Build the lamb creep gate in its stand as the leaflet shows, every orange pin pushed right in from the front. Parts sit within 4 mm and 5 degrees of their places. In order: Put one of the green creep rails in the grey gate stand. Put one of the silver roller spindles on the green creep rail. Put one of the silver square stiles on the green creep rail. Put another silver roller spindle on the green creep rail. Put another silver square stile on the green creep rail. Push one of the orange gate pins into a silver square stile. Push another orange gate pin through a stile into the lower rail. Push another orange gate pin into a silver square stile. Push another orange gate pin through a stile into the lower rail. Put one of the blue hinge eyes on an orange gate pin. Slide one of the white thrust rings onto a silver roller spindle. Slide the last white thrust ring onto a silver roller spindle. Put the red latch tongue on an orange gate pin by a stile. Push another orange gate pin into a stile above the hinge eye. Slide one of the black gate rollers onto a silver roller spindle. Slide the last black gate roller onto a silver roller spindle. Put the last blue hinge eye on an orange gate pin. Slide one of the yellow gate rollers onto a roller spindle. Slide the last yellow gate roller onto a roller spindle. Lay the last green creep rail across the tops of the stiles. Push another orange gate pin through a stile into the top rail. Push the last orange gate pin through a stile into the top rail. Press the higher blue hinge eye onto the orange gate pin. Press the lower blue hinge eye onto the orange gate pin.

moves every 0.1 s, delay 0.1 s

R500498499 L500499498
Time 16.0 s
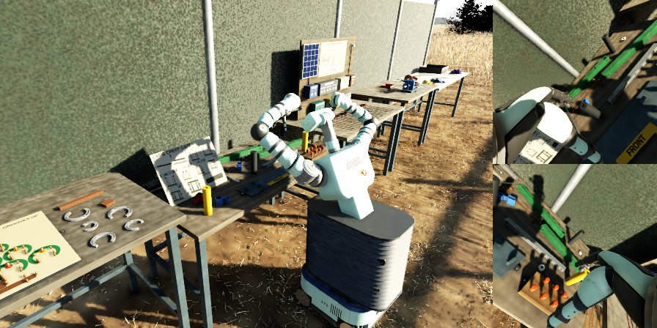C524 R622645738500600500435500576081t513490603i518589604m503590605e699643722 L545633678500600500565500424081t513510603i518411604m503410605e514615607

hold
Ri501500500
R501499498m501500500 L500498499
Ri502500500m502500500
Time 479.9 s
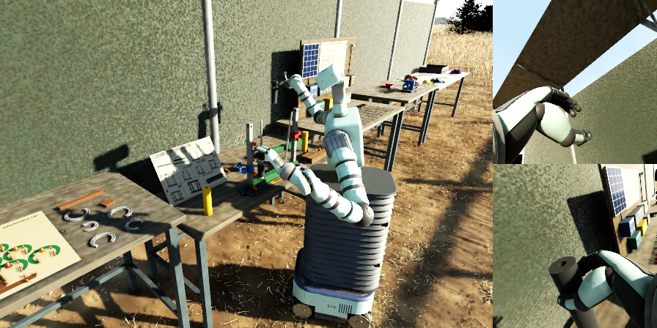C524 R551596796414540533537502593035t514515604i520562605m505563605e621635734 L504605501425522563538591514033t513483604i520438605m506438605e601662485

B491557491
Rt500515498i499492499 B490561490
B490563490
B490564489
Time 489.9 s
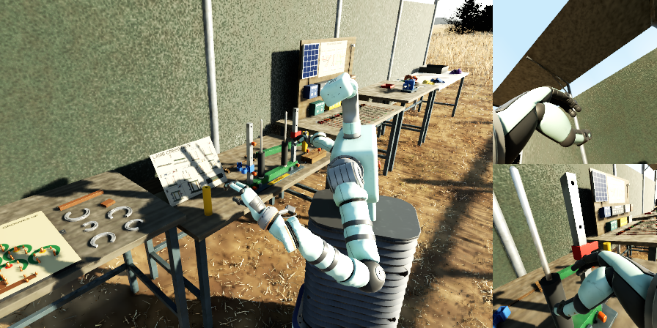C524 R572660697420553530524482595061t513503605i520576605m506576605e663664629 L485605439431522569539591511033t513483604i520438605m506438605e581662416

R493473490511488490500e512472517
R491478490511488491500e509474515
R490483490511489491500e506476514
R488486490511489491500
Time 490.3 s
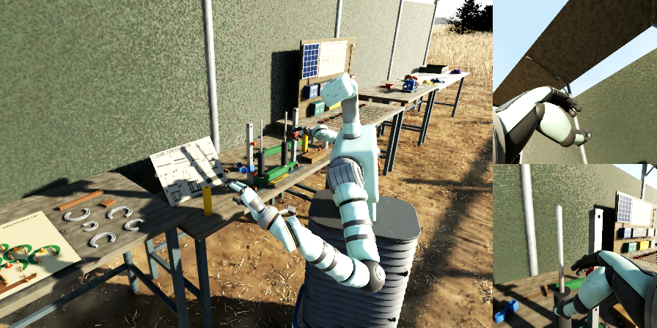C524 R568649692424561525503465594061t513503605i520576605m506576605e667652636 L485605439431522569539591511033t513483604i520438605m506438605e581661416

R486490490511489491500
R484494491511489491500
R482498491511489491500
R481501490511489490500
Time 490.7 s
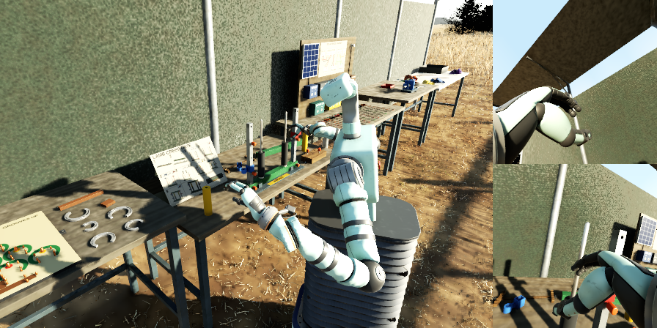C524 R561646688430568523481451585061t513503605i520576605m506576605e666644642 L485605439431522569539591511033t513483604i520438605m506438605e581661416

R480504490511489490500
R479507490512489491500
R478509490512489491500
R477511490511489490500e484488515
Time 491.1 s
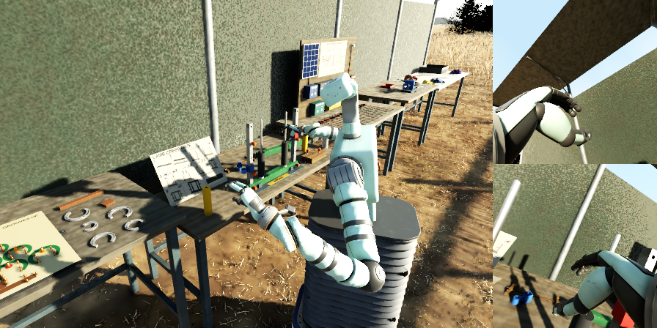C524 R551650684437574525459441570061t513503605i520576605m506576605e661640648 L485605439431522569539591511033t513483604i520438605m506438605e581661416

R475513490511489490500e481487516
R474515490511490491500e479491515
R474518490511490491500
R474519490512490490500
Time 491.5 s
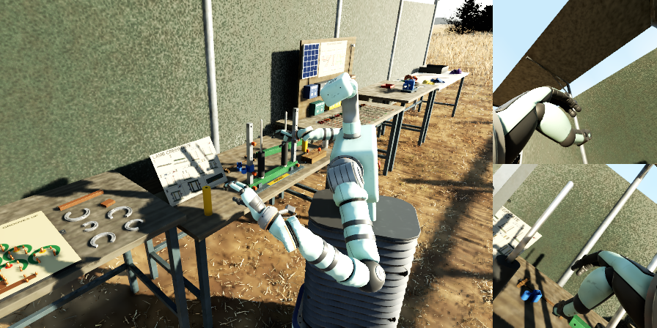C524 R540657680444578529440439552061t513503605i520576605m506576605e651636655 L485605440431522569539591511033t513483604i520438605m506438605e581661416

R473520490512490490500
R476518491510491491500
R481514493508493493500
R488509495505495495500
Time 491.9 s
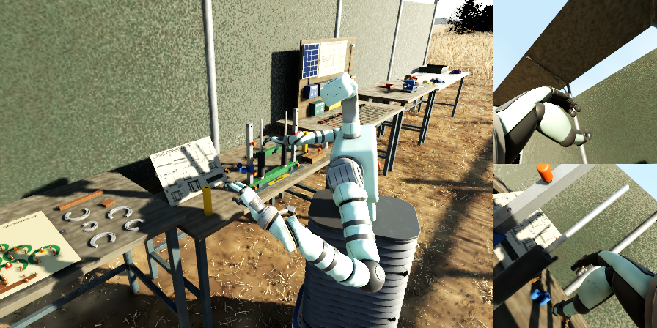C524 R528666676452580535425441532061t513503605i520576605m506576605e640637659 L485605440431522569540591511033t513483604i520438605m506438605e581661416

hold
hold
hold
hold
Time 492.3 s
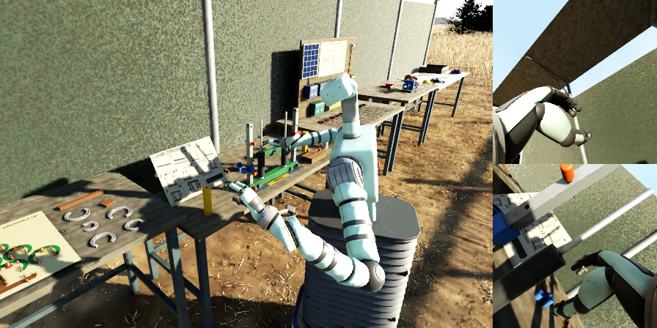C524 R526668676453581536423443528061t513503605i520576605m506576605e638636659 L485605439431522569539591511033t513483604i520438605m506438605e581661416

B502501498
B511502490
B524505479
B536507469
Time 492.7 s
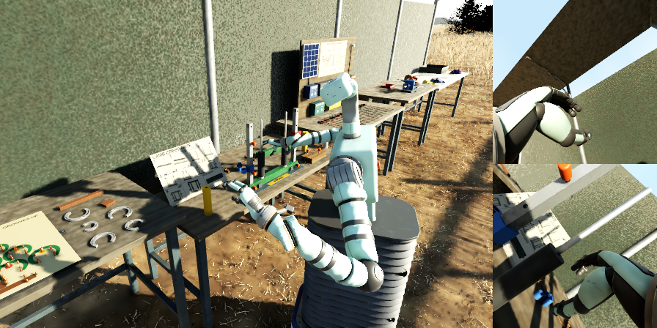C524 R528667678454580537424442529061t513503605i520576605m506576605e637636659 L482604442432521570539591510033t513483604i520438605m506438605e572661418

B546509460
B554510453
B559511449
B560511448
